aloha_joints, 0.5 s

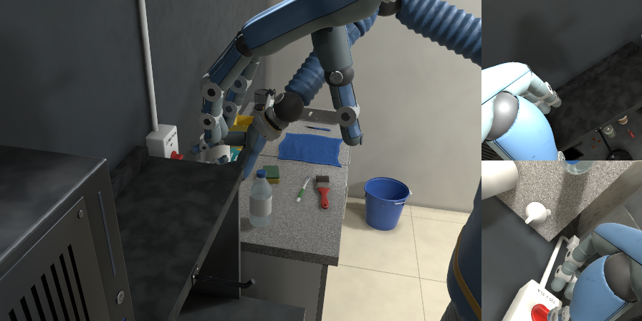R joints 117 17 37 93 53 31 97, 907 -139 320, 97 18 -14, -14 -3 -99, 29, tips 27 48 198, 42 102 199, 11 102 199, -19 65 107. L joints 158 58 60 105 104 82 -138, 581 382 703, 0 0 -100, -100 0 0, 154, tips 26 17 196, 37 -167 198, 7 -168 200, -22 -169 194. Torso joints 465. Camera 499 954 970, 22 -84 -49, -97 -25 0
[2.751, 1.015, 1.041, 1.836, 1.813, 1.437, -2.411, 1.00, 0.026, 0.017, 0.196, 0.037, -0.167, 0.198, 0.007, -0.168, 0.200, -0.022, -0.169, 0.194, 2.042, 0.296, 0.654, 1.630, 0.927, 0.533, 1.697, 0.19, 0.027, 0.048, 0.198, 0.042, 0.102, 0.199, 0.011, 0.102, 0.199, -0.019, 0.065, 0.107, 0.465]

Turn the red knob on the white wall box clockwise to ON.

[2.754, 1.016, 1.042, 1.838, 1.815, 1.439, -2.409, 1.00, 0.026, 0.017, 0.196, 0.037, -0.167, 0.198, 0.007, -0.168, 0.200, -0.022, -0.169, 0.194, 1.997, 0.210, 0.619, 1.440, 1.092, 0.437, 1.559, 0.12, 0.027, 0.054, 0.197, 0.042, 0.098, 0.199, 0.011, 0.098, 0.199, -0.018, 0.065, 0.107, 0.465]
